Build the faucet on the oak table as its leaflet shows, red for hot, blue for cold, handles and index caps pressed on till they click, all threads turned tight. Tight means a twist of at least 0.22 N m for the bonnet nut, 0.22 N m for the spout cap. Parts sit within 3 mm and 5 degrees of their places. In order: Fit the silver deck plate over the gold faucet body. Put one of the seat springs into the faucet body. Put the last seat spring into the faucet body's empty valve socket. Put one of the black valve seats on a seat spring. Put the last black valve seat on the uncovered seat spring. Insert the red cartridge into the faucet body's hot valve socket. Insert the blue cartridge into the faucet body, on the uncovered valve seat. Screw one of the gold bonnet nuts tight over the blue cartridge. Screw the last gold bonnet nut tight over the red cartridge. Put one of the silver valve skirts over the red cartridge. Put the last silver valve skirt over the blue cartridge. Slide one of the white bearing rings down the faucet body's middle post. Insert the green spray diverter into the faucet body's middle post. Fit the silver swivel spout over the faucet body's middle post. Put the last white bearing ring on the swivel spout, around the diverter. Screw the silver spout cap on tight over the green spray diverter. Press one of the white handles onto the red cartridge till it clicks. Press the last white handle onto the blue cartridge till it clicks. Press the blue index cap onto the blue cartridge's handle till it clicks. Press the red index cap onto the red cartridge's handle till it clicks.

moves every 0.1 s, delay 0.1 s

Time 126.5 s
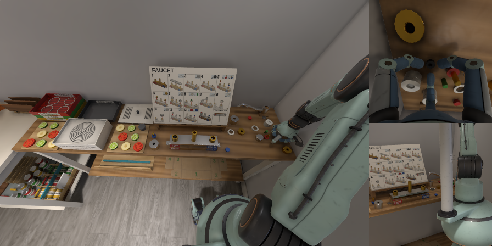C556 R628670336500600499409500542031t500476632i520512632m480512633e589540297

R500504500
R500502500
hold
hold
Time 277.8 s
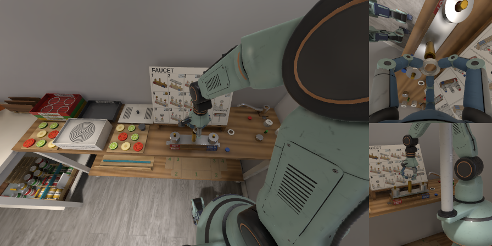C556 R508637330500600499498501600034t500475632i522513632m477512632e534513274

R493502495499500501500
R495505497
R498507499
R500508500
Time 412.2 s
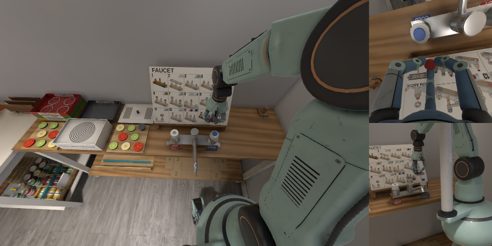C556 R526629343501600500426500567020t500481646i515508646m484509646e540513276

R447496499
R449501494
R449507488500499501500
R451511484
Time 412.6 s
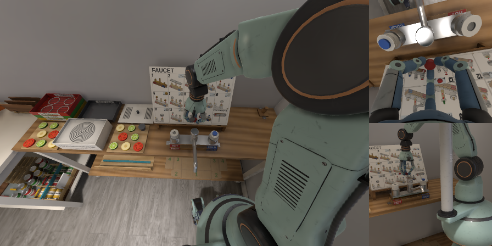C556 R503628341500600500426500567020t500481646i515508646m484509646e533514277

R455511483
R460511484
R471508488500499500500
R482505493t500506498m507496498
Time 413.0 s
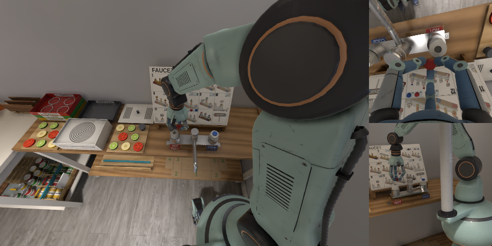C556 R484633334500600500425500566020t500481646i515508646m484509646e525517278

R491503497
R498501499500500501500
hold
hold
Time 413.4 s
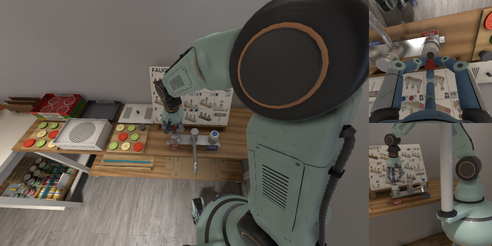C556 R481634332500600500425500566020t500481646i515509646m483509647e523518279

R499500497m508496496
R498501494
R498501493
R499502494
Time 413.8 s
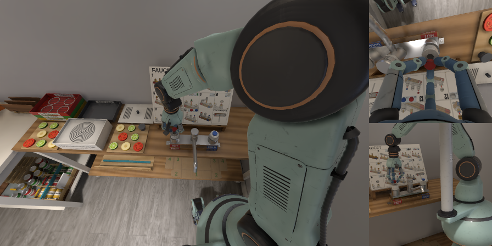C556 R480634331500600500425500566020t500481646i515509646m484509647e523517278

R499504497
R499506500
R500506501
R501506500
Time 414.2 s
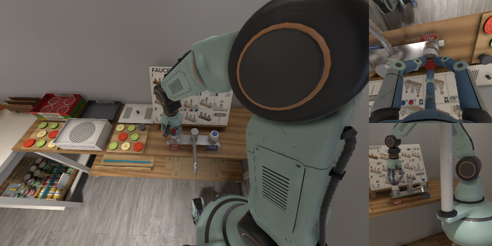C556 R480636329500600500425500566020t500481646i515509646m484509647e522517278

hold
R500503500
hold
R500502500
Rt500504498i494497498m505497498
Rt500501499i498499499m502499499
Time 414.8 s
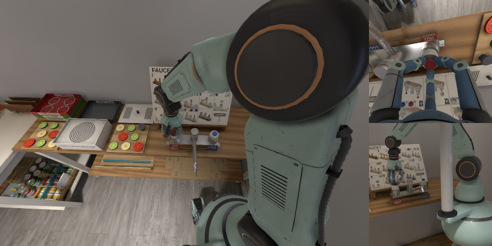C556 R480637329500600500425500566020t500481646i515509646m484509646e522518279

Rt500499500i501501500m499501500
Rt500497500i503502500m497502500
Rt500495500i505503500m495503500
hold
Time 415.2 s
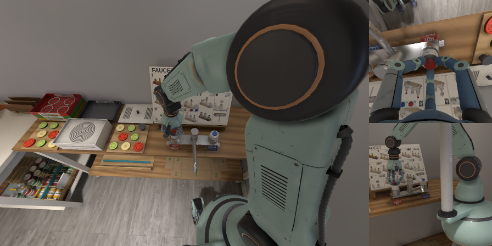C556 R480637329500600501425500566023t500480646i516509646m483510646e522518279

Rt500498500
Ri503502501m496502501
hold
R500497500m496502502
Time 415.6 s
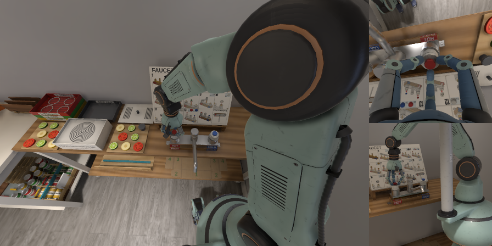C556 R480637329500600500425500566030t500476646i520511646m481511645e522518279

R500493501
R500491501t500499500
R500492500i501501500m500501500
R500495500m501500500
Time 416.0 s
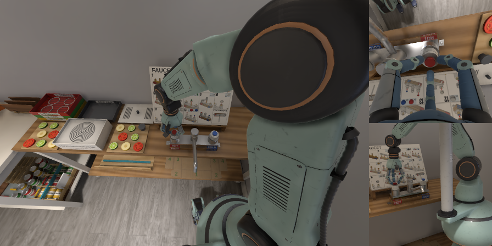C556 R480635329500600500425500566033t500476646i521512646m477513647e523517278

Rt500499501
R500500500i501500501
hold
Rt500505500i497498501m505497500
Rt500506500i495498500
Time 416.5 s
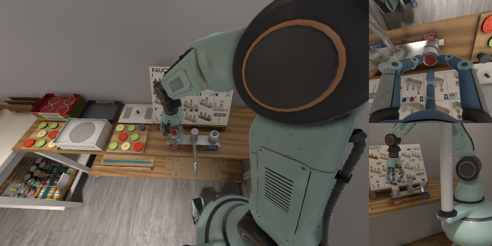C556 R480634329500600500425500566035t500474647i522512647m478513647e523517277

Rt500506500i495497500m505497500
Rt500506500i495497500m505497500
Rt500506500i495497500m505497500
Rt500506500i495497500m505497500
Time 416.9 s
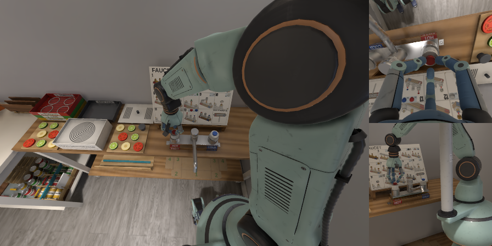C556 R480634329500600500425500566020t500483647i516509647m484509647e523517277

R501500500t500506500i494497500m505497500
R501501500t500506500i495497500m505497500
Rt500506500i494497500m505497500
R500504500t500506499i494497499m505497499
